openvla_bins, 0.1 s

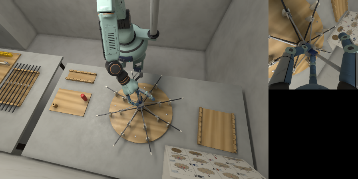R 38 59 850, 55 67 51, 4 58 -81, 69, tips 0 -16 146, 71 41 146, -26 13 147. Base. Camera 929, -5 -47 -88

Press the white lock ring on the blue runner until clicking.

127 127 124 128 128 128 137 128 126 128 128 128 128 127 129 128 128 128 128
